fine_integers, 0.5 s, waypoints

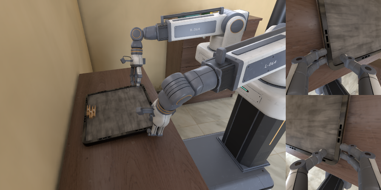R 524 -151 45, 15 44 -89, 17 -89 -42, 30, tips 0 -24 145, 12 23 147, -12 23 147. L 524 151 42, 15 -44 -89, -16 -90 41, 29, tips 0 24 146, 12 -23 146, -12 -23 146. Camera 645 587 492, -17 -80 -57, -97 22 -3
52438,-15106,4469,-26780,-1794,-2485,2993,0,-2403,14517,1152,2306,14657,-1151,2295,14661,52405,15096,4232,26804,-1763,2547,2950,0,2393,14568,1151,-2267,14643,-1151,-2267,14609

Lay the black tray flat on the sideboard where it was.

52143,-14661,2973,-26614,-2026,-3134,1506,0,-2424,14522,1152,552,14160,-1152,2129,14573,52185,14621,2926,26759,-2023,3190,1432,0,2444,14598,1151,-676,14185,-1152,-2221,14623
